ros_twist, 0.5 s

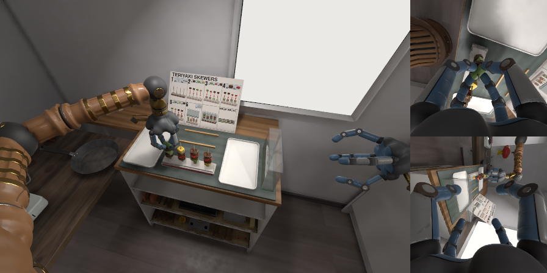R 561 -392 260, 12 94 -33, 73 14 67, 112, tips 0 -66 179, 66 0 179, 0 66 178, -66 0 178. L 667 249 141, 0 0 -100, 56 83 0, 31, tips 0 23 179, 19 0 177, 0 -27 179, -19 0 177. Base. Head 7 45. Camera 117 8 759, 70 9 -71, 12 -99 0

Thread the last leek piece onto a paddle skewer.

right_twist: {linear: {x: 0.000, y: 0.000, z: 0.000}, angular: {x: 0.00, y: 0.00, z: 0.00}}
right_gripper: {position: 0.112}
right_thumb: {thumb_x: 0.000, thumb_y: 0.000, thumb_z: 0.000}
right_index: {index_x: 0.000, index_y: 0.000, index_z: 0.000}
right_middle: {middle_x: 0.000, middle_y: 0.000, middle_z: 0.000}
right_ring: {ring_x: 0.000, ring_y: 0.000, ring_z: 0.000}
left_twist: {linear: {x: 0.000, y: -0.001, z: 0.031}, angular: {x: 0.00, y: 0.00, z: 0.00}}
left_gripper: {position: 0.033}
left_thumb: {thumb_x: 0.001, thumb_y: 0.025, thumb_z: 0.011}
left_index: {index_x: 0.012, index_y: -0.001, index_z: 0.005}
left_middle: {middle_x: 0.002, middle_y: -0.036, middle_z: 0.018}
left_ring: {ring_x: -0.011, ring_y: 0.001, ring_z: 0.005}
cmd_vel: {linear: {x: 0.000, y: 0.000}, angular: {z: 0.000}}
head: {pan: 0.00, tilt: 0.00}
